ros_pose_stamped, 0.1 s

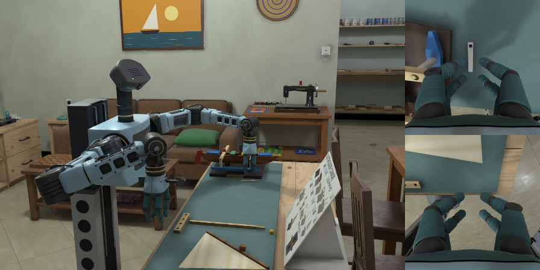R 303 -402 162, 0 0 -100, 0 -100 0, 26, tips 19 -21 131, 19 21 131, -19 21 131, -19 -21 131. L 506 361 72, -1 -1 -100, 17 -99 0, 22, tips 19 19 131, 19 -19 131, -19 -18 131, -19 19 131. Base. Camera 690 -1534 687, -20 95 -23, 98 21 -2
right_pose: {position: {x: 0.3034, y: -0.4024, z: 0.1616}, orientation: {x: -1.000, y: 0.001, z: -0.001, w: 0.001}}
right_gripper: {position: 0.0261}
right_thumb: {thumb_x: 0.0186, thumb_y: -0.0213, thumb_z: 0.1310}
right_index: {index_x: 0.0186, index_y: 0.0211, index_z: 0.1311}
right_middle: {middle_x: -0.0186, middle_y: 0.0210, middle_z: 0.1311}
right_ring: {ring_x: -0.0186, ring_y: -0.0209, ring_z: 0.1311}
left_pose: {position: {x: 0.5061, y: 0.3610, z: 0.0724}, orientation: {x: 0.996, y: 0.084, z: -0.006, w: 0.003}}
left_gripper: {position: 0.0217}
left_thumb: {thumb_x: 0.0189, thumb_y: 0.0189, thumb_z: 0.1313}
left_index: {index_x: 0.0186, index_y: -0.0189, index_z: 0.1312}
left_middle: {middle_x: -0.0186, middle_y: -0.0184, middle_z: 0.1308}
left_ring: {ring_x: -0.0186, ring_y: 0.0187, ring_z: 0.1306}
base: {forward: 0.0000, left: 0.0000, turn_left: 0.000}

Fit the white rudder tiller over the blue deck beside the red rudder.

right_pose: {position: {x: 0.3032, y: -0.4023, z: 0.1617}, orientation: {x: -1.000, y: 0.001, z: -0.001, w: 0.000}}
right_gripper: {position: 0.0264}
right_thumb: {thumb_x: 0.0186, thumb_y: -0.0208, thumb_z: 0.1310}
right_index: {index_x: 0.0186, index_y: 0.0210, index_z: 0.1311}
right_middle: {middle_x: -0.0186, middle_y: 0.0211, middle_z: 0.1310}
right_ring: {ring_x: -0.0186, ring_y: -0.0205, ring_z: 0.1310}
left_pose: {position: {x: 0.5069, y: 0.3616, z: 0.0692}, orientation: {x: 0.996, y: 0.085, z: -0.004, w: 0.001}}
left_gripper: {position: 0.0219}
left_thumb: {thumb_x: 0.0184, thumb_y: 0.0190, thumb_z: 0.1308}
left_index: {index_x: 0.0186, index_y: -0.0187, index_z: 0.1309}
left_middle: {middle_x: -0.0186, middle_y: -0.0188, middle_z: 0.1309}
left_ring: {ring_x: -0.0186, ring_y: 0.0191, ring_z: 0.1307}
base: {forward: 0.0000, left: 0.0001, turn_left: 0.000}
